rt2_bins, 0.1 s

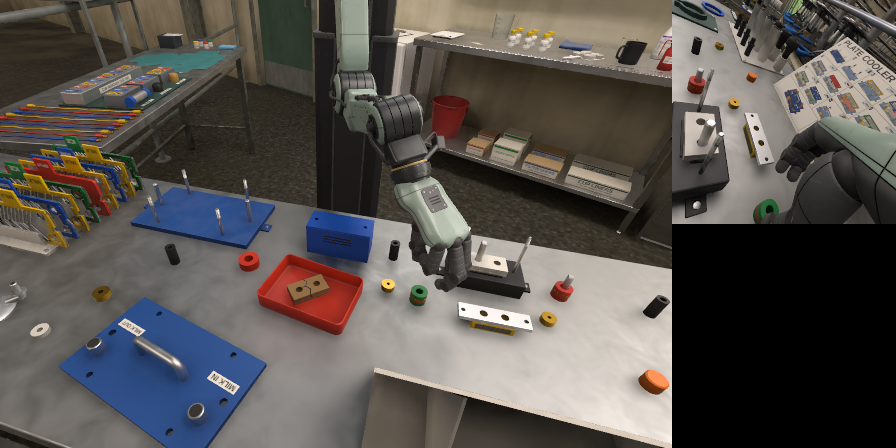R 616 276 85, 0 1 -100, 74 68 1, 50, tips 19 21 149, 30 91 150, 8 91 150, -13 49 79. Camera 1079 192 518, -77 -16 -62, -21 98 2

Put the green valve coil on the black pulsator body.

0 129 126 119 128 128 128 144 128 128 128 128 128 128 128 128 128 128 128 128
